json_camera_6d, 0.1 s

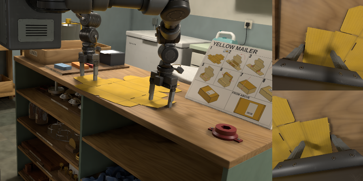R 102 44 1407, -13 94 32, 74 31 -60, 90. L -243 -72 1696, -4 97 25, 75 20 -64, 90. Base. Camera 454, 8 -95 -29
{"right": {"position": [0.102, 0.044, 1.407], "rotation": [0.664, -0.160, 0.730, 0.737, 0.307, -0.602], "gripper": 0.090}, "left": {"position": [-0.243, -0.072, 1.696], "rotation": [0.665, -0.161, 0.730, 0.746, 0.199, -0.636], "gripper": 0.090}, "base": [0.000, 0.000, 0.000]}

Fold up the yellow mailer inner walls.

{"right": {"position": [0.095, 0.029, 1.410], "rotation": [0.664, -0.162, 0.730, 0.736, 0.312, -0.600], "gripper": 0.090}, "left": {"position": [-0.234, -0.082, 1.685], "rotation": [0.664, -0.161, 0.730, 0.747, 0.182, -0.640], "gripper": 0.090}, "base": [0.000, 0.000, 0.000]}
